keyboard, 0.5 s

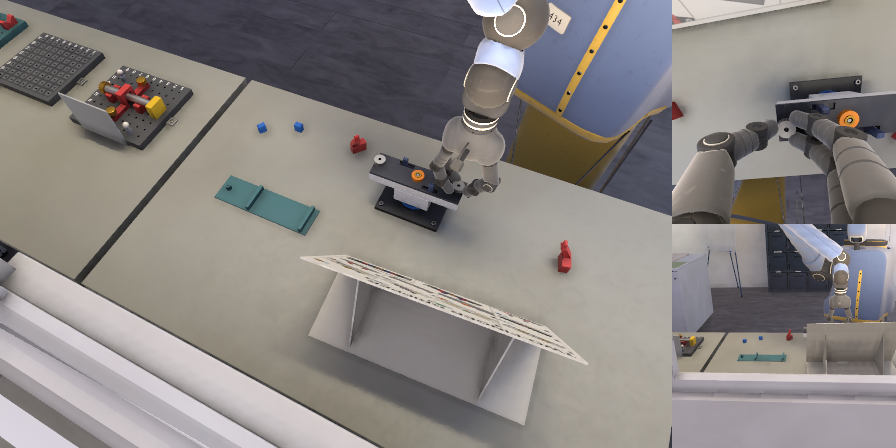R 206 775 559, -1 100 -1, -81 0 59, 13, tips 0 -19 176, 15 16 178, -15 17 177. Base. Camera 1746, -5 85 52, 100 6 0

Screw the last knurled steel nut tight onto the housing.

> a3 s1 k1 e53 x13
